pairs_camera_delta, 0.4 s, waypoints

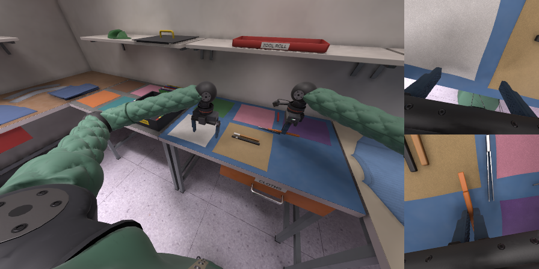R 427 -19 703, 0 76 65, 41 -60 69, 9. L 16 -11 678, 0 76 65, 91 26 -31, 110. Base. Camera 1267, 0 -76 -66

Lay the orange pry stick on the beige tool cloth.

R: position x=-143 y=-2 z=-3 rotation rx=-0.1 ry=+1.2 rz=+1.3 grip=-9 | L: position x=+0 y=+0 z=+0 rotation rx=+0.1 ry=+0.0 rz=+0.0 | base forward=+0 left=+0 turn_left=+0.0
